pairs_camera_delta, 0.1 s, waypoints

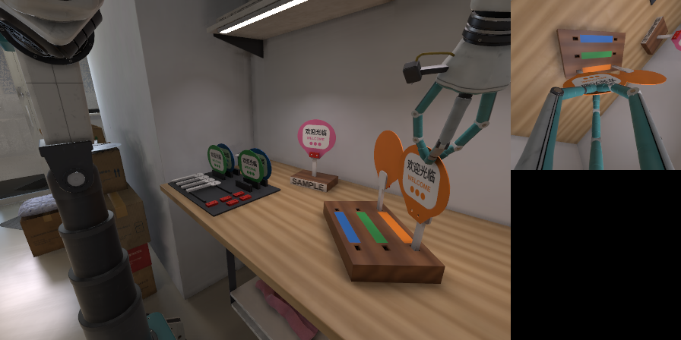R 325 -23 437, 15 70 69, 54 -64 54, 0, tips 0 -4 199, 4 3 199, -6 4 200. Base. Camera 1209, -4 -95 -31

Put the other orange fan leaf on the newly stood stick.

position x=+10 y=-1 z=+0 rotation rx=-0.4 ry=+0.0 rz=+0.1 grip=+12 thumb thumb_x=+0 thumb_y=+13 thumb_z=-5 index index_x=-16 index_y=-10 index_z=-7 middle middle_x=+17 middle_y=-11 middle_z=-8 | base forward=+0 left=+0 turn_left=+0.0
